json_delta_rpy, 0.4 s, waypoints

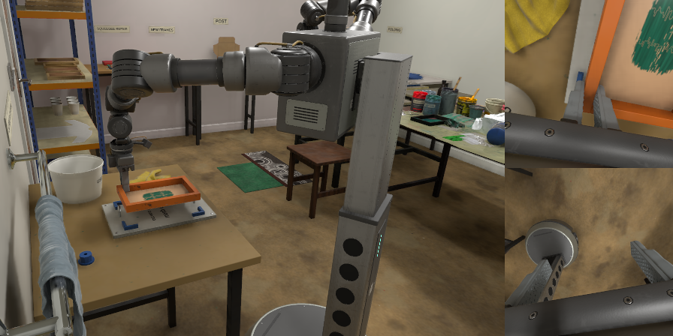R 327 -481 341, 0 0 -100, 0 -100 0, 110. L 583 327 78, -1 1 -100, -84 54 1, 14. Base. Camera -336 1177 643, 44 -82 -37, -87 -49 4

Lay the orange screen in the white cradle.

{"right": {"position": {"x": -0.3, "y": -0.1, "z": 0.0}}, "left": {"position": {"x": 0.3, "y": 0.3, "z": -3.1}, "rotation": {"roll": -0.1, "pitch": 0.0, "yaw": 0.4}, "grip": 0.00}, "base": {"forward": 0.1, "left": 0.0, "turn_left": 0.0}}
